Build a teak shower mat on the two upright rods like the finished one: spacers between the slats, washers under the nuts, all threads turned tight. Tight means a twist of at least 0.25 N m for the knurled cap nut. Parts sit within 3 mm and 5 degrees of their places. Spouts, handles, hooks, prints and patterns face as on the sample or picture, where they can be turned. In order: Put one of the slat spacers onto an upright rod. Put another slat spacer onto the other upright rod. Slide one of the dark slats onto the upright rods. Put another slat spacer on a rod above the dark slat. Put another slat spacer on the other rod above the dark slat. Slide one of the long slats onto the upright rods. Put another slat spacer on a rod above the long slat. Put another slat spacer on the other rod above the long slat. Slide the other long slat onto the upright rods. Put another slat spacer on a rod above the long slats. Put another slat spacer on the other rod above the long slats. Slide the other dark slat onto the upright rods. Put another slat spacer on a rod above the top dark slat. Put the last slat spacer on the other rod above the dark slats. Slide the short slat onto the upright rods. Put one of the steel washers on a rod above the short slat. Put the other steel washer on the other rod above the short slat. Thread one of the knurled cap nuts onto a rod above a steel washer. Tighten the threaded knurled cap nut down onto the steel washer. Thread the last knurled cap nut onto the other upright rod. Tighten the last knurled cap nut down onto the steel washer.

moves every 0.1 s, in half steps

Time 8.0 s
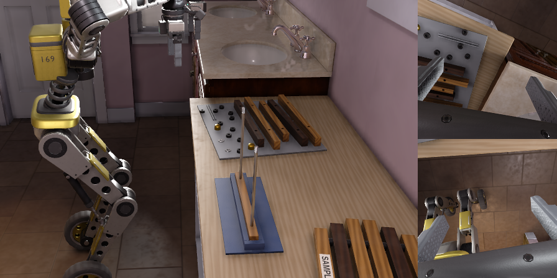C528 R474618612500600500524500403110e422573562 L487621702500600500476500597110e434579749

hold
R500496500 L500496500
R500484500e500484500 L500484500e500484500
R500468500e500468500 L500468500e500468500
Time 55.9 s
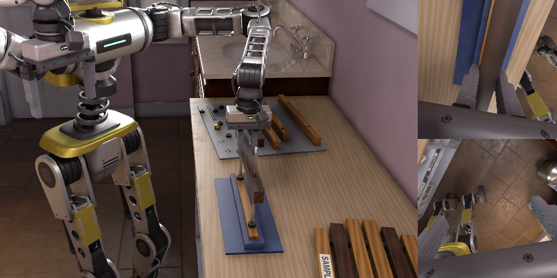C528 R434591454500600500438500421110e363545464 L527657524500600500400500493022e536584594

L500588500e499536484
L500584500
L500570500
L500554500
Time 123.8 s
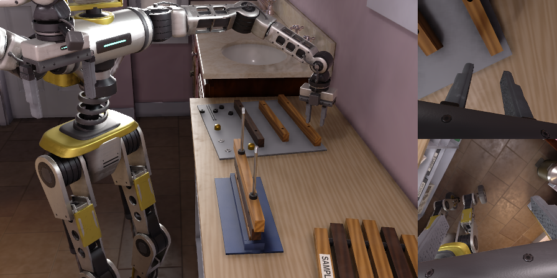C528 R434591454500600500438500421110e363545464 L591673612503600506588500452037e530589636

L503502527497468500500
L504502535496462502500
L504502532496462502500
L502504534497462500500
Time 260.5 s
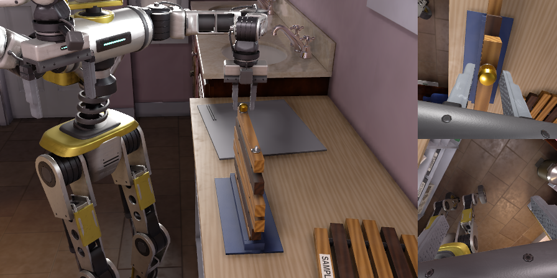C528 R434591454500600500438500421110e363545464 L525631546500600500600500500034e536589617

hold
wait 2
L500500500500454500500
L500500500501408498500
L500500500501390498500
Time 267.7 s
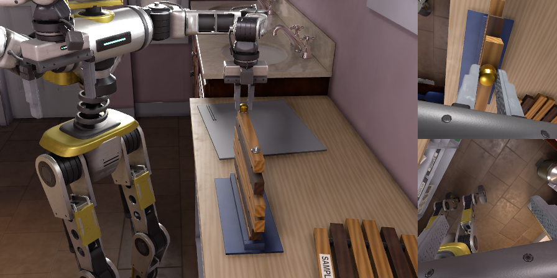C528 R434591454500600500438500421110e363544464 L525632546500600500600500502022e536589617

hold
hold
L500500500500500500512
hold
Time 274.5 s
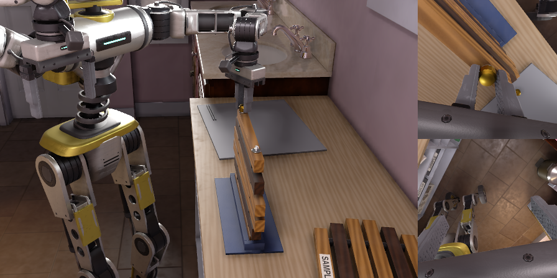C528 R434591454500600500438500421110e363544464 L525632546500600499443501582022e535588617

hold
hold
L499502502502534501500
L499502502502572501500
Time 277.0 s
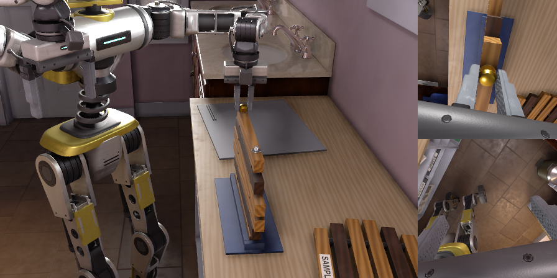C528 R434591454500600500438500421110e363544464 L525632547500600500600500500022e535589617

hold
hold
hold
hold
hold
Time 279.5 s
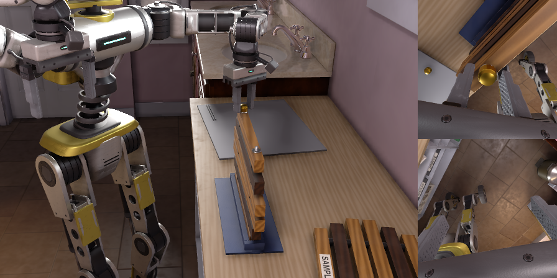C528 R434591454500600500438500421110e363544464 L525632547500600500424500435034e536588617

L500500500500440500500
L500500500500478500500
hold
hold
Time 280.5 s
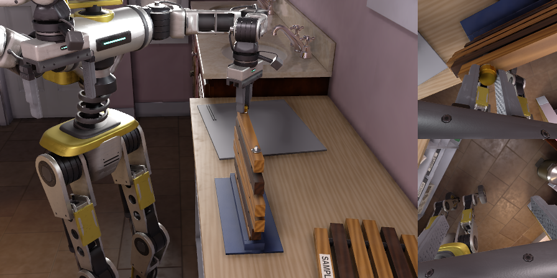C528 R434591454500600500438500421110e363544464 L525632547500600500444500417022e536589617

L500500500500534500500
L500500500500570500500
L500500500500594500500
L500500500500604500500e500494500
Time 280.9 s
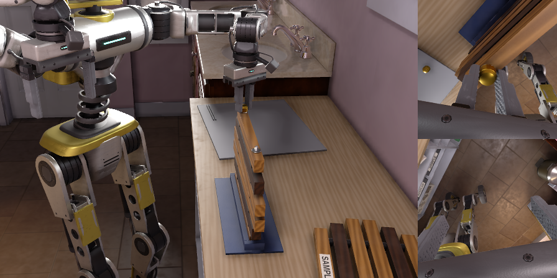C528 R434591454500600500438500421110e363544464 L525632547500600500414500449022e536589617

L500500500500600500500
L500500500500584500500
L500500500500550500500
L500500500500518500500
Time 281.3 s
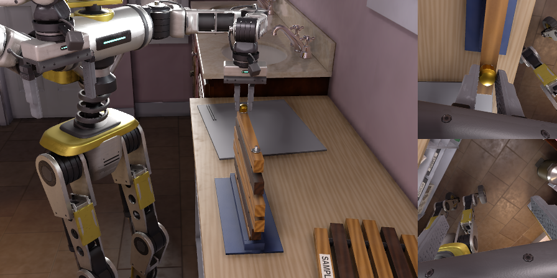C528 R434591454500600500438500421110e363544464 L525632547500600500400500505022e536588617

hold
hold
L500500500499534502500
L500500500499572502500
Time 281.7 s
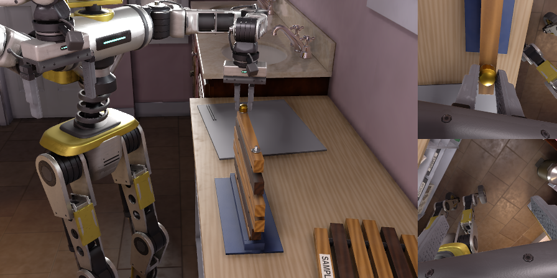C528 R434591454500600500438500421110e363544464 L525632547500600500401500516022e535589617

L500500500500596500500
L500500500500604500500
L500500500500598503500
L500500500500584503500
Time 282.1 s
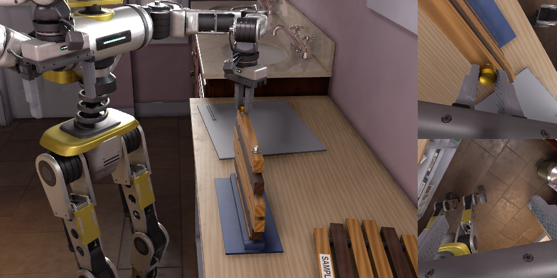C528 R434591454500600500438500421110e363544464 L525632547500600500437500577022e535589617

L498500499502552501500
hold
hold
hold
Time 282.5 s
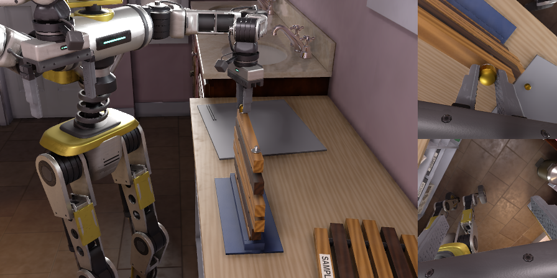C528 R434591454500600500438500421110e363544464 L525632547501600500455501589022e535589617

L500500500502548501500e500494503
L500500500502586501500
L500500500502564501500
L500500500502526501500
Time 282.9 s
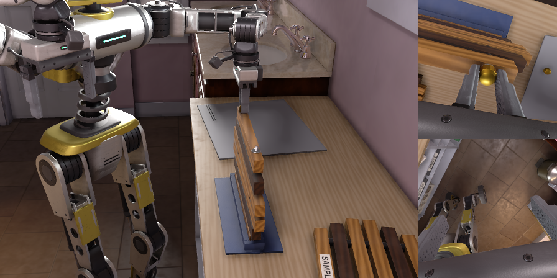C528 R434591454500600500438500421110e363543464 L525632546501600499493501600022e535589617

hold
hold
L497500500502502501512
hold
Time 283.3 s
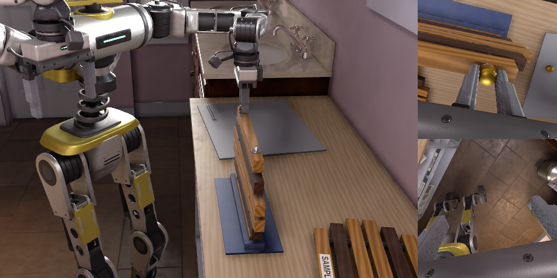C528 R434591454500600500438500421110e363543464 L525632546501600499495501600024e535589617

hold
hold
hold
hold
L500480500500500500503
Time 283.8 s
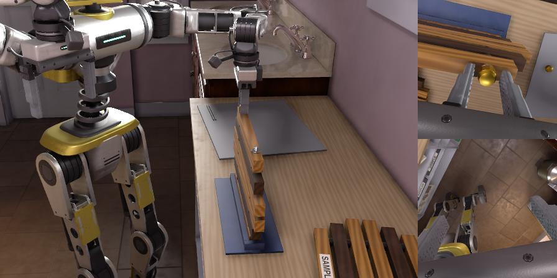C528 R434591454500600500438500421110e363543464 L525632547500600500496500600034e535589617

L502458501
L500438503500494500500
L500428507500486500500e499458502
L501446513500476500500e496454512
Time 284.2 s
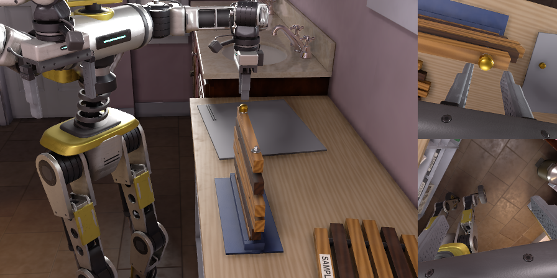C528 R434591454500600500438500421110e363544464 L525620547500600500491500600037e536583616

L501474518500466500500
L500488520500462500500
L500490520500462500500
L500490520500464500500
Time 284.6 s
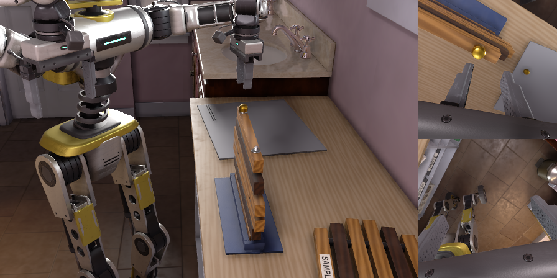C528 R434591454500600500438500421110e363544464 L525616551500600500465500594037e535579620

L501492523500464500500
L501496523500462500500
L502500524500462500500
L503506527502464501500
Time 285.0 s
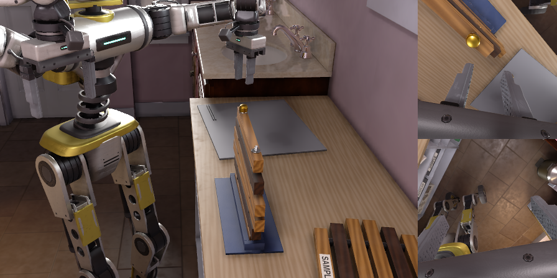C528 R434591454500600500438500421110e363544464 L525615556500600500440501580037e533579626

L503512530502464501500
L505518531500462500500
L506522532500462500500
L507528535500462500500
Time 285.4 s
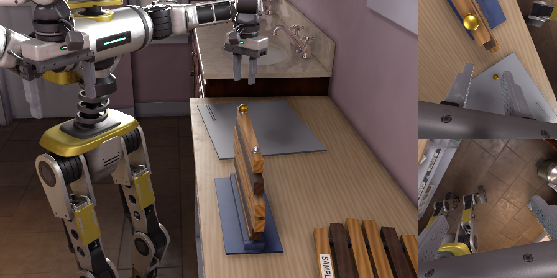C528 R434591454500600500438500421110e363544464 L526618563500600500420500560037e531581633

L507534538500464500500
L509542542500464500500
L511548543500462500500
L511554545500462500500
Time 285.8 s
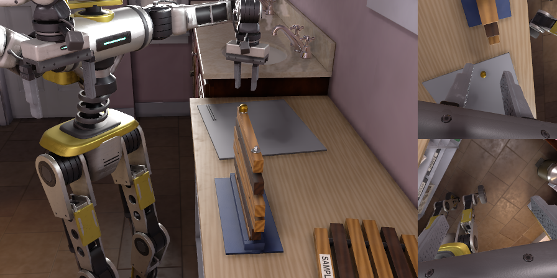C528 R434591454500600500438500421110e363544464 L528627572500600500406500535037e526584643

L512560548500464500500
L513566549500464500500
L514572552501462498500
L514580555501462498500
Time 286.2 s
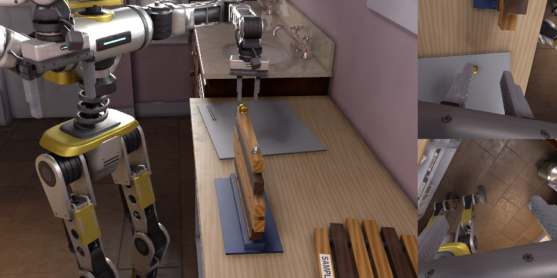C528 R434591454500600500438500421110e363544464 L531641583500600500400500508037e519587654

L516586556500464500500
L517588557500466500500
L517588557500466500500
L517588557500466500500
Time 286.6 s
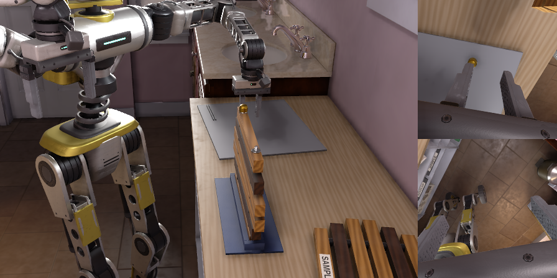C528 R434591454500600500438500421110e363544464 L535661595500600500402500481037e511588661

L517584555500468500500
L514574548500472500500
L512560538501478498500
L507542528501484498500
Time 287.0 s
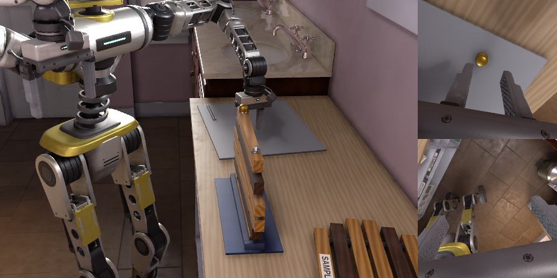C528 R434591454500600500438500421110e363544464 L538677606500600500408500461037e510588662

L504526515498490499500
L501514508
L502504504500498500500
L502500501
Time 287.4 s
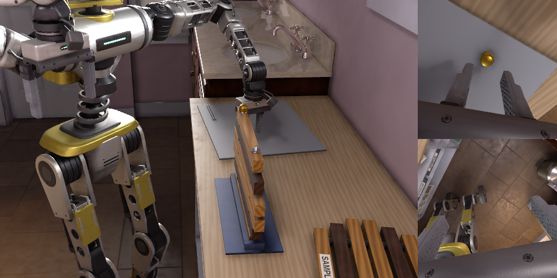C528 R434591454500600500438500421110e363544464 L538681608500600500410500456037e510588663

L501500498
hold
hold
L500518500
L500538500
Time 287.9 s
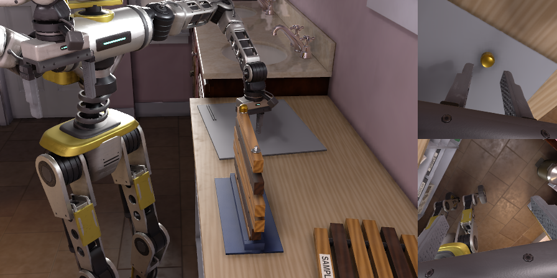C528 R434591454500600500438500421110e363544464 L538682608500600500410500456037e510589662

L500550500
L500552500
L500542500
L500526500
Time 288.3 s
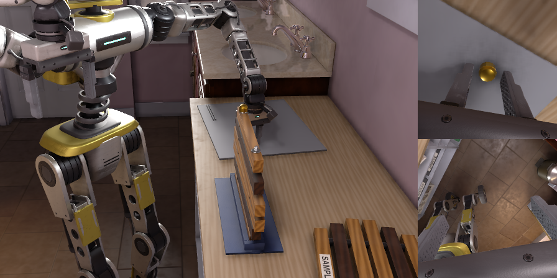C528 R434591454500600500438500421110e363544464 L539693608500600500410500456037e514592658

L500514500
L500506500
hold
hold
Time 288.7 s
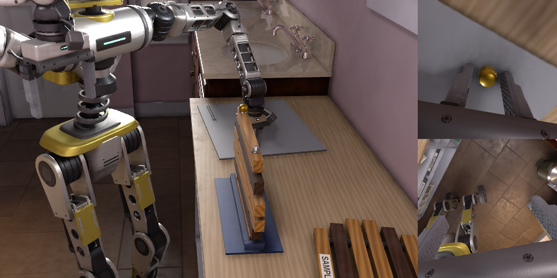C528 R434591454500600500438500421110e363544464 L538694608500600500410500456037e515593658

L500500500500500500480
hold
hold
hold
hold
L500500500500500500493
L500500500500500500504
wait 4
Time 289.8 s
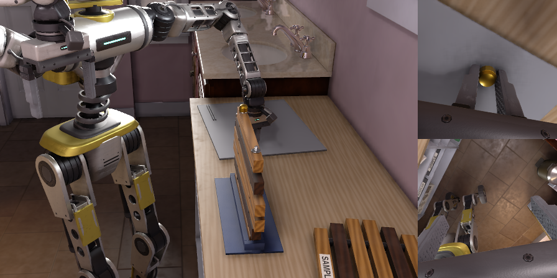C528 R434591454500600500438500421110e363544464 L539694608500600500410500456022e515593658

L500480500
L500456500
L502430494500494500500
L505414486500488500500
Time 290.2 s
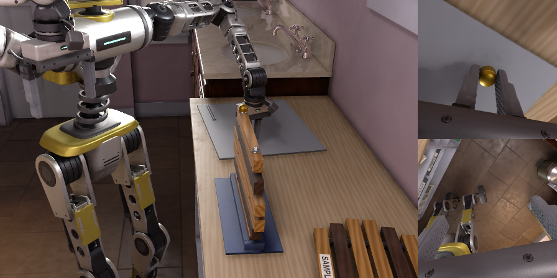C528 R434591454500600500438500421110e363544464 L539683607500600500412500453022e512590661

L509416474500478500500
L511430461500468500500
L513440455502462501500
L514444453502462501500
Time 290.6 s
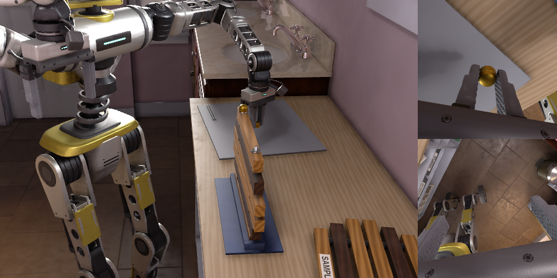C528 R434591454500600500438500421110e363544464 L541668599500600500425500434022e512588661

L516446455500462500500
L513448455500462500500e527500477
L512448454500462500500e527496473
L511450451500462500500
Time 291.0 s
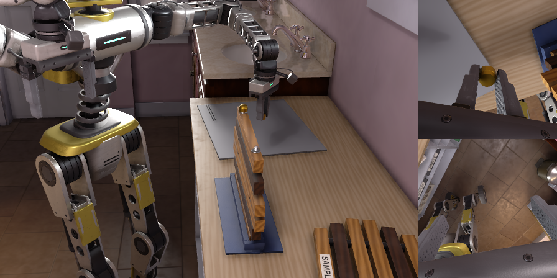C528 R434591454500600500438500421110e363544464 L544656589500600500447500415022e517589655

L508454449500462500500
L507454446500462500500
L504456444500462500500
L503458442500462500500
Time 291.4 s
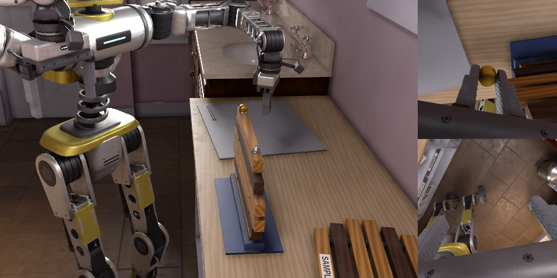C528 R434591454500600500438500421110e363544464 L545647577500600500474500404022e524589647

L501460441500462500500
L498464439501462498500
L496466435501462498500e530488443
L494468434500462500500
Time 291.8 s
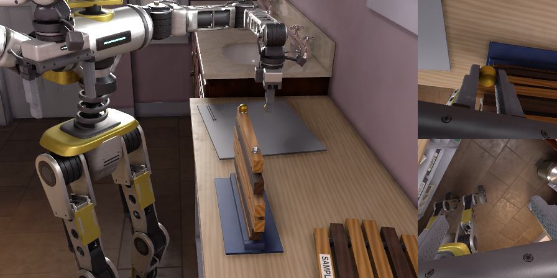C528 R434591454500600500438500421110e363544464 L545639563500600500502500400022e530588635

L494468431500462500500
L492470430500462500500
L489474427498460499500
L486476425498460499500
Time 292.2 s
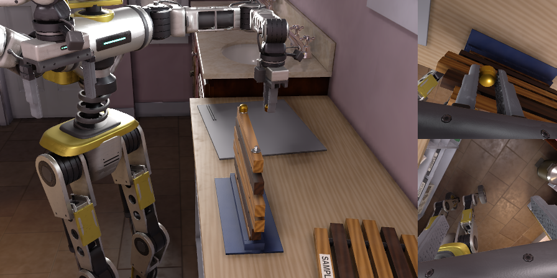C528 R434591454500600500438500421110e363544464 L543633548500600500531500405022e535586621

L485478422500462500500
L484480421500462500500
L480482419498462499500
L480482416498462499500
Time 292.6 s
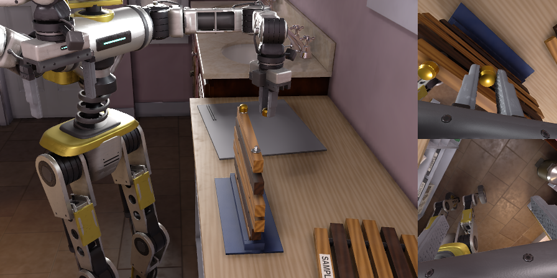C528 R434591454500600500438500421110e363544464 L539628530500600500557500418022e536584604

L480482416500462500500
L480484416500462500500
L477486416498462499500
L477484416498462499500
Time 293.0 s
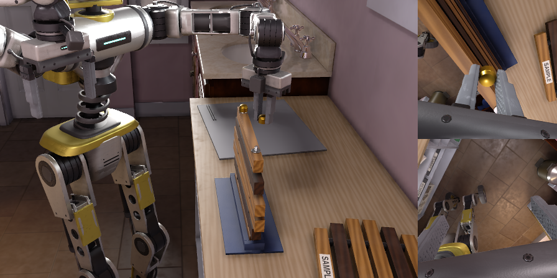C528 R434591454500600500438500421110e363544464 L535625512500600500578500437022e534581585

L479484417500462500500
L479486420500464500500
L482488430498470499500
L485488442498474499500
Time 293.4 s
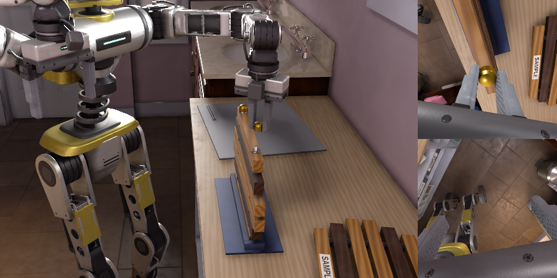C528 R434591454500600500438500421110e363544464 L530622495500600500591500459022e526579568

L491492461498482499500
L495496476498488499500
L498498486
L499498494500498500500
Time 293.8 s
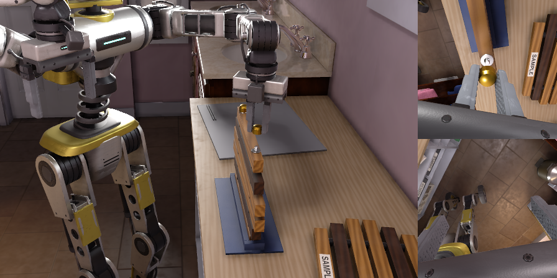C528 R434591454500600500438500421110e363544464 L529621490500600500594500466022e522578562

hold
L500500500
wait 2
L500514500
L500528500
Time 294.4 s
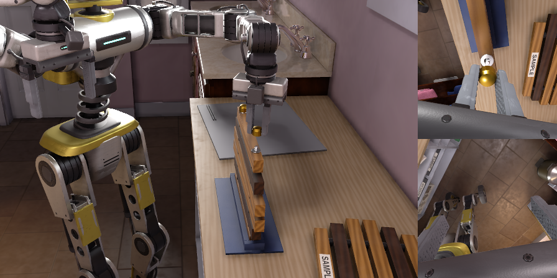C528 R434591454500600500438500421110e363544464 L529623490500600500594500466022e522578561

L500532500
L500528500
L500522500
L500516500
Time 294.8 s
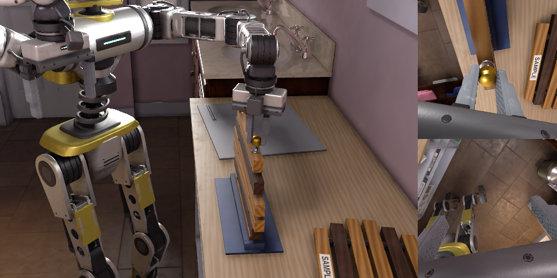C528 R434591454500600500438500421110e363544464 L529629490500600500594500466022e522581562

L500512500
L500510500
L500510500
L500510500
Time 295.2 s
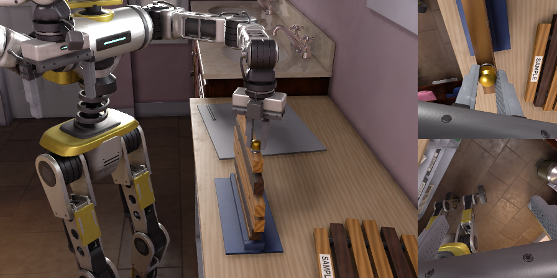C528 R434591454500600500438500421110e363544464 L529631490500600500594500466022e523582562

hold
hold
L498504499502538501500
L498504499502576501500
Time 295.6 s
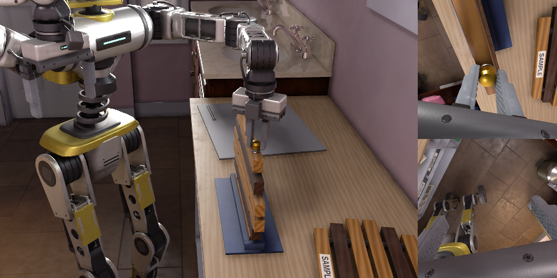C528 R434591454500600500438500421110e363544464 L529631490500600500586500449022e523583562

L498504499500598500500
L498504499502608501500
L500502500502614501500
L500502500502614501500
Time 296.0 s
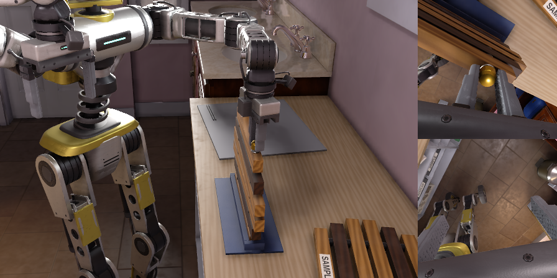C528 R434591454500600500438500421110e363544464 L529631490500600500524500403022e523583562

L500502500502612501500
L500502500502612501500
L498502499502612501500
L499502502502612501500
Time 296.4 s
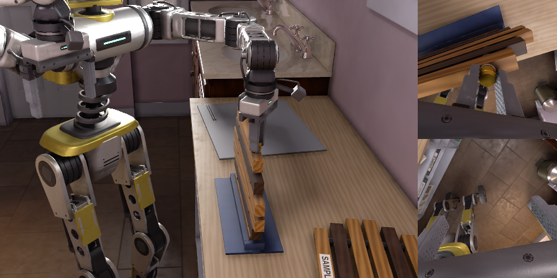C528 R434591454500600500438500421110e363544464 L529631490500600500444500417022e522582562

L499502502502612501500
L500502500502612501500
L500502500502612501500
L499502502500612500500
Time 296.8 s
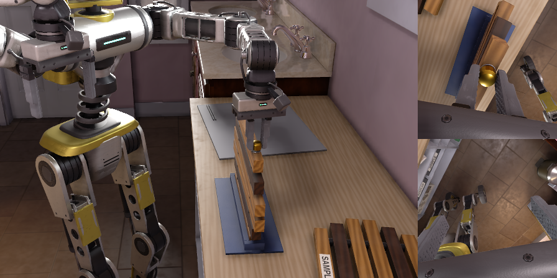C528 R434591454500600500438500421110e363544464 L529631490500600500401500486022e522582562

L499502502500612500500
L502502501502612501500
L502502501502612501500
L500502500500612500500
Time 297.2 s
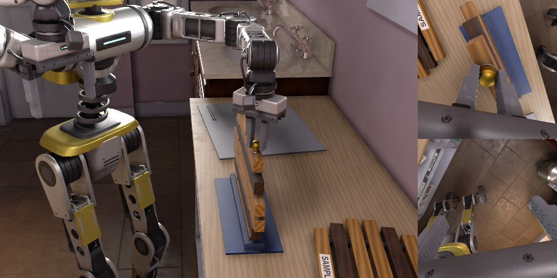C528 R434591454500600500438500421110e363544464 L529631490500600500423500564022e522582562

L500502500500612500500
L502502501500612500500
L500502500500612500500
L500502500500612500500
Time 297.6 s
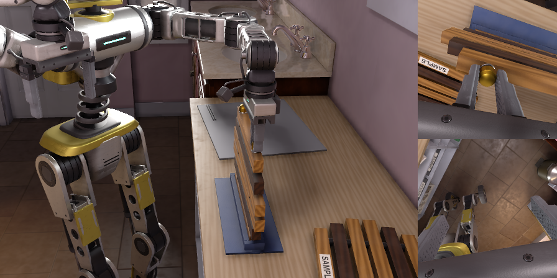C528 R434591454500600500438500421110e363544464 L529631490500600500496500600022e523582562

L500502500500612500500
L500502500500612500500
L501502498500612500500
L501500498500610500500
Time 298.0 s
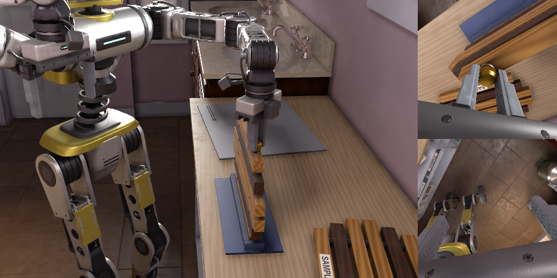C528 R434591454500600500438500421110e363544464 L529631490500600500572500570022e523582562

L501500498500604500500
L501500498500590500500
L501500498500554500500
hold
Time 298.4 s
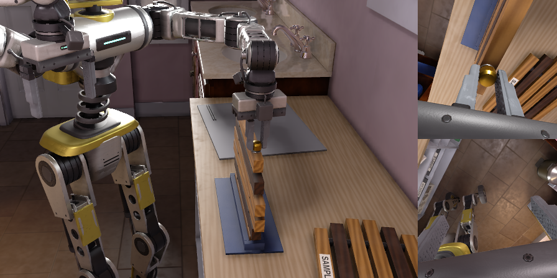C528 R434591454500600500438500421110e363544464 L529631490500600500597500524022e523582562

hold
L498500499500500500500
hold
hold
